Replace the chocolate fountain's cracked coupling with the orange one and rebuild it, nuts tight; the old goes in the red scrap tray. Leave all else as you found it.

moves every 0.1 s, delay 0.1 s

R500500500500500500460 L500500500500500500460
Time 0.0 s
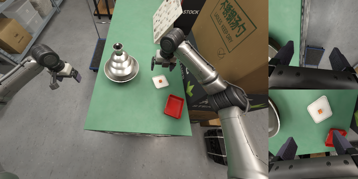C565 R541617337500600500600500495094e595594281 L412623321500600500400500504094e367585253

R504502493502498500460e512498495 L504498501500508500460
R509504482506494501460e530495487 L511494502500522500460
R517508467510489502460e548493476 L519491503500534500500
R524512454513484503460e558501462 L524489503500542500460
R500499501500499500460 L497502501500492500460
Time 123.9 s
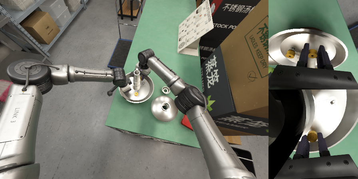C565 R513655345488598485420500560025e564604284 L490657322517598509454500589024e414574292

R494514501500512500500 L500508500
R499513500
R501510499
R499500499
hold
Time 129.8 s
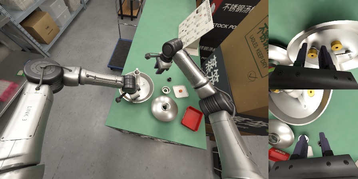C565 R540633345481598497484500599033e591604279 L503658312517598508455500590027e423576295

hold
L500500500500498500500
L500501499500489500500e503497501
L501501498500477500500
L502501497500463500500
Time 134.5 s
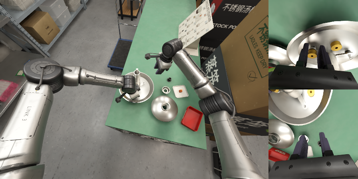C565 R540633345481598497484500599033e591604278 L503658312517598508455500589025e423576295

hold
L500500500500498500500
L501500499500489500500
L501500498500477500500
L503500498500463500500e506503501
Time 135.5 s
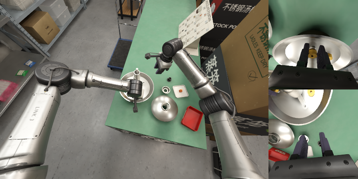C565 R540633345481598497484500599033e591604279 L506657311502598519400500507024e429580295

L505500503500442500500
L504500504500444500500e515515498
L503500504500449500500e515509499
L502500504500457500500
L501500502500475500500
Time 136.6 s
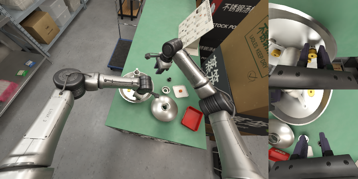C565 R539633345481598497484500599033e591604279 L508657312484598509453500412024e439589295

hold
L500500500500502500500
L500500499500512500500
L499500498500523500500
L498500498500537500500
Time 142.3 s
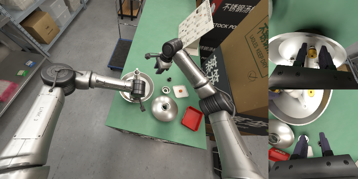C565 R539633345481598497484500599033e591604279 L506658311499598519400500496033e432582295

L495500502500558500500e486486500
L495500503500556500500e486489499
L496500503500550500500e489491499
L497500503500542500500e495492500
L499500502500525500500
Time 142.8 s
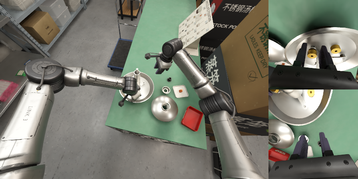C565 R539633345481598497484500599033e591604279 L504658312516598511442500581033e424576295

L500499501500510500500
hold
hold
L500500500500499500467
hold
hold
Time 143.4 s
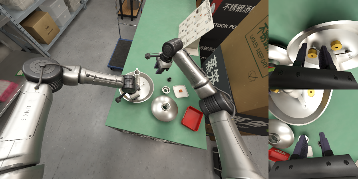C565 R539633345481598497484500599033e591604279 L503657312517598509455500589033e424575295

hold
hold
hold
L500500500500498500500
L500500499500489500500
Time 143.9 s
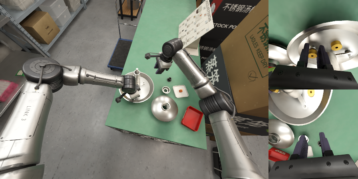C565 R539633345481598497484500599033e591604279 L503657312517598509455500589023e424575295

L501500498500478500500
L502500498500464500500
L503500497499452500500e510507501
L505500498499445500500
L505500498500442500500
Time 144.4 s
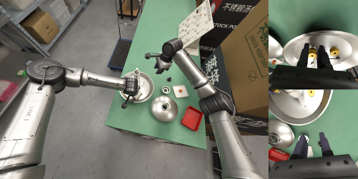C565 R539633345481598497484500599033e591604279 L504657311511598516417500556023e426577295

L506500500500441500500e517514500
L506500501500441500500e518512500
L505500502500442499500e517514499
L505500503500444499500e514515498
L504500503500449500500e513512498
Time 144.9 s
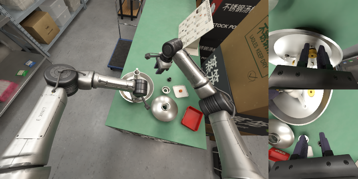C565 R539633345481598497484500599033e591604279 L507657311491598517411500455023e435584295

L503500503500458500500e512508499
L502500502500475500500
hold
hold
hold
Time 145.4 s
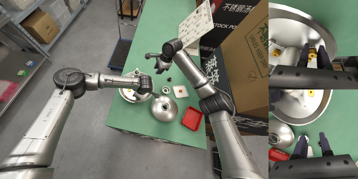C565 R539633345481598497484500599033e591604279 L508657312483598509453499412023e439588295

L500500500500500500510
hold
hold
hold
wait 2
L500500500500506500500
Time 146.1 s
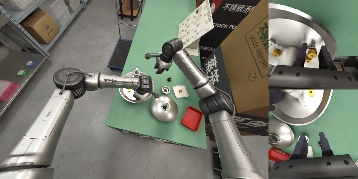C565 R539633345481598497484500599033e591604279 L508657312483598509452499412033e439588295

L499500499500516499500
L498500498501529499500
L496501497500543500500
L496501497500552500500e487486502
L495500498500557500500e484483502
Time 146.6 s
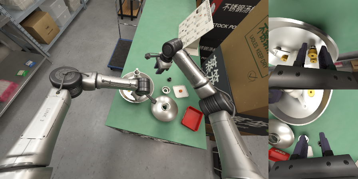C565 R539633345481598497484500599033e591604279 L508657311488598515422500438033e436586295

L494499499500559500500e482484501
L494500500500559500500e482487500
L495500501500558500500e484486500
Re502497501 L495500503500557500500e486487499
L496499503500554500500e488489499
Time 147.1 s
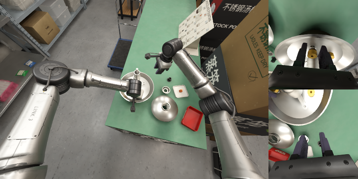C565 R539633345481598497484500599033e591604279 L505657311507598518408500538033e427578295

L497499503500548500500e491492499
L498500502500534500500
L499500502500516500500
hold
L500500500
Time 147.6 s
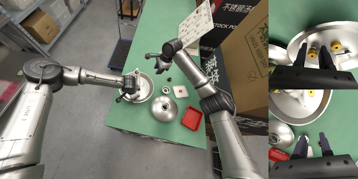C565 R539633345481598497484500599033e591604279 L503657312517598509455500589033e424575295

L500500499500500500500
L500500500500500500467
L500500500
hold
hold
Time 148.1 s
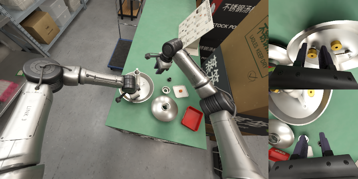C565 R539633345481598497484500599033e591604279 L503657312517598508455500589031e424575295

hold
hold
L500500500500494500500
L501500499500484500500
L502500498500470500500e506502501
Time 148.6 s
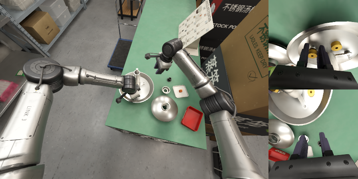C565 R539633345481598497484500599033e591604279 L503657312517598510449500586024e424575295

L503500497500457500500
L504500497500449500500
L505500498500443500500e515511501
L506500499499441500500e518512501
L506500500499441500500e518514500
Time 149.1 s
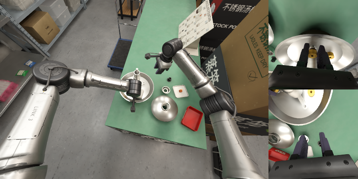C565 R539633345481598497484500599033e591604279 L505657311503598519401500517024e428579295

L506500502500442500500e518516499
L505500503500442500500e517514499
L504500503500446500500e516511499
L503500503500453500500
L502500503500466500500
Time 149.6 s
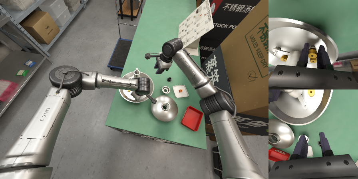C565 R539633345481598497484500599033e591604279 L508657312486598512434500425024e437586295

L501500501500483500500
hold
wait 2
L500500500500501500510
hold
L500500500500500500500
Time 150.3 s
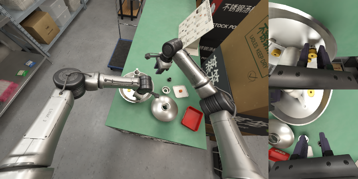C565 R539633345481598497484500599033e591604279 L508657312483598509453500412024e439588295

hold
hold
hold
L500500500500506500500
L499500499500516500500
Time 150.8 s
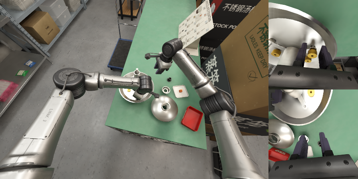C565 R539633345481598497484500599033e591604279 L508657312483598509452500412034e439588295

L498500498500530500500
L497500497500543500500e489488502
L495500497500552500500
L494500498500557500500e484484502
L494501499500559500500e482484501
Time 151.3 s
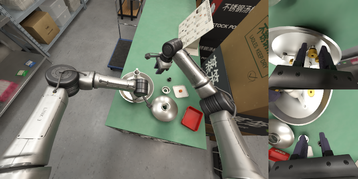C565 R539633345481598497484500599033e591604279 L507657311493598518407500464034e435584295

L495500500500559500500e482486500
L495499501500558500500e482488499
L495500503500557500500e485489499
L496500503500554500500e488490499
L497500503500548500500e494490500
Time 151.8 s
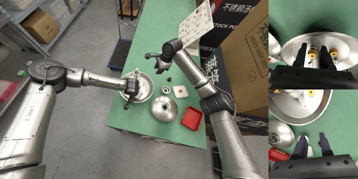C565 R539633345481598497484500599033e592604279 L504657312512598515424500564034e426577295

L498500502500534500500
L499500502500516500500
hold
hold
L500500500500500500466
hold
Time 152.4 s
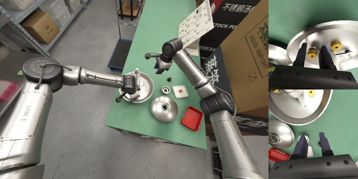C565 R539633345481598497484500599033e591604279 L503657312517598509455500589034e424575295

hold
hold
hold
hold
L500500500500498500500
L500500499500489500500
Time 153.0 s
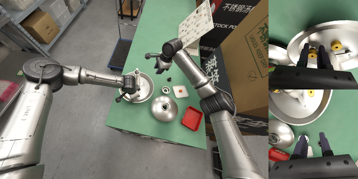C565 R539633345481598497484500599033e591604279 L503657312517598509455500589024e424575295

L501500498500477500500
L502500498500463500500
L503500497500452500500e510507501
L505500498500446500500
L505500498499442500500
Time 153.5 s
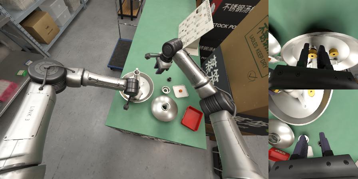C565 R539633345481598497484500599033e591604279 L504657311509598517412500548024e426577295

L506500500499441500500e519512501
L506500501500440500500
L505500502500442500500
L505500503500444500500e515514498
L504500503500450500500e515509499
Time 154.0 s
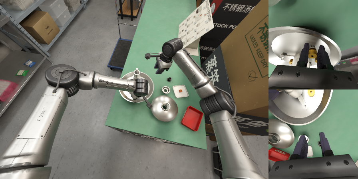C565 R539633345481598497484500599033e591604279 L507657311490598516416500446024e434584295

L503500503500458500500
L502500502500475500500
L501500501500491500500
hold
hold
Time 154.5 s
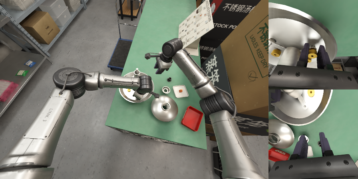C565 R539633345481598497484500599033e591604279 L508657312483598509453500412024e439588295

L500500500500500500510
L500500500500500500509
hold
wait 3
L500500500500506500500
L499500499500516500500
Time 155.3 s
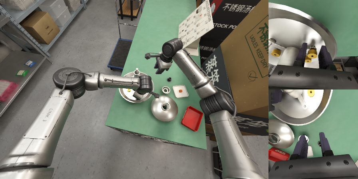C565 R539633345481598497484500599033e591604279 L508657312483598509453500412033e439588295

L498500498500530500500
L497500497500543500500e490488502
L496500497500552500500
L494500498500557500500
L493500499500559500500e482485501
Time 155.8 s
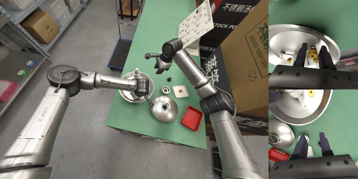C565 R539633345481598497484500599033e591604279 L507657311491598517411500455033e435584295

L494499500500559500500e483482501
L495499501500558500500e485485500
L495500502499557500500e486489499
L496500503500554500500e489491499
L497500504500548500500e491493499
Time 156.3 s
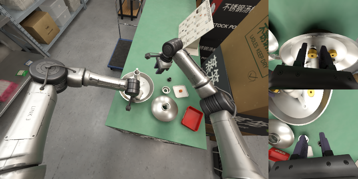C565 R539633345481598497484500599033e592604279 L504657311511598516418500557033e426576295

L498500503500535500500e497495500
L499500502500516500500
L500500500500504500500
hold
hold
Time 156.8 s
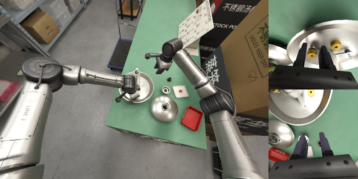C565 R539633345481598497484500599033e591604279 L503657312517598509455500589033e424574295

L500500500500500500467
hold
hold
hold
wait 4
L500500500500494500500
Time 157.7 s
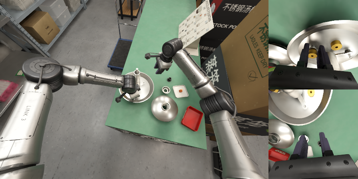C565 R539633345481598497484500599033e591604279 L503657312517598508455500589023e424574295

L501500499500483500500
L502500498500470500500
L503500497500458500500e508505501
L504500497500448500500
L505500498500443500500
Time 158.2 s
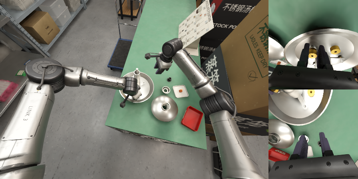C565 R539633345481598497484500599033e591604279 L504657311512598515424500564022e425576295

L506500499499441500500e515515500
L506500500500441500500e517513500
L506500502500441499500e518511500
L505500503500442499500
L504500503500447500500
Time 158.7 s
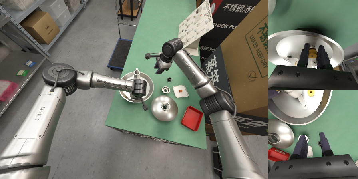C565 R539633345481598497484500599033e591604279 L507657311493598518407500464022e434583296

L504500503500453500500
L502500503500466500500e508506499
L501500501500484500500
hold
hold
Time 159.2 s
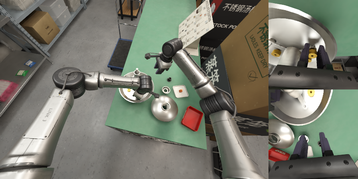C565 R539633345481598497484500599033e591604279 L508657312483598509453500412022e439587295

L500500500500500500511
hold
hold
hold
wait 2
L500500500500502500500
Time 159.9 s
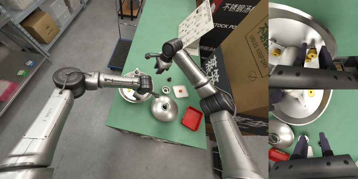C565 R539633345481598497484500599033e591604279 L508657312483598509453500412033e439587295

L500500499500511500500
L499500498500523500500
L497500498500537500500
L496500498500547500500e488487502
L495500498500554499500e484484502
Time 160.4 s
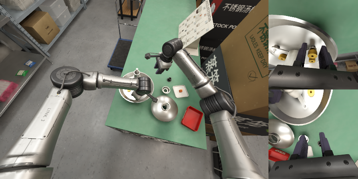C565 R539633345481598497484500599033e591604279 L508657312487598514427500431033e437586295

L494500498500558499500e482485501
L494500499500559500500e481487500
L494500500500559500500e484486500
L495500502500558500500
L496499503500557500500
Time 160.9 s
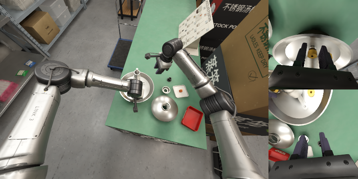C565 R539633345481598497484500599033e591604279 L505657311505598518404500528033e428578295

L496500503500551500500
L497500503500542500500e496492500
L499500502500525500500
hold
hold
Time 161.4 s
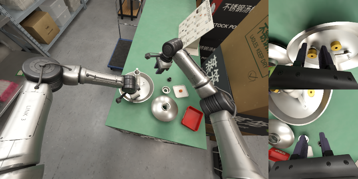C565 R539633345481598497484500599033e592604279 L503657312517598509454500589033e424574295

L499500500500500500500
hold
L500500500
L501500500500500500467
hold
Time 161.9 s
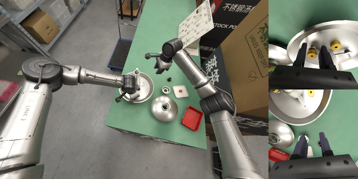C565 R539633345481598497484500599033e592604279 L503657312517598508455500589033e424574295

L500500500
hold
hold
hold
hold
hold
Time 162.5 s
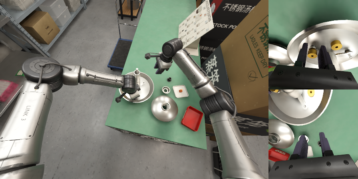C565 R539633345481598497484500599033e591604279 L503657312517598508455500589025e424574295

hold
hold
L500500500500498500500
L500500499500489500500
L501500498500477500500
L502500498500463500500
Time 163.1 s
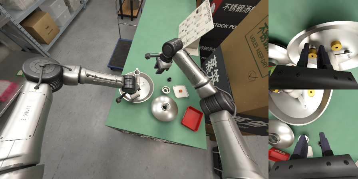C565 R539633345481598497484500599033e591604279 L503657312517598510449500586023e424574295

L503500497500453500500e510507501
L505500498500446500500
L505500498499442500500e516512501
L506500500499440500500e516514500
L506500501500440499500e518513500
